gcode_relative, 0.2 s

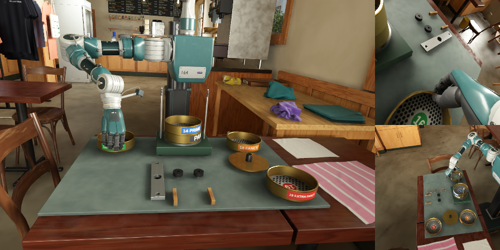R 391 -338 42, -28 -3 -96, 96 10 -28, 0, tips 15 41 124, 21 54 126, 4 54 125, -13 50 122, -28 51 109. Base. Camera 1225 -332 412, -90 27 -33, 27 96 6

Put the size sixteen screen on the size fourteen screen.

M100 (thumb) 2.0 10.2 -8.9
M100 (index) -0.1 -6.8 -4.3
M100 (middle) -0.1 -3.3 -3.0
M100 (ring) 0.9 -4.8 -2.8
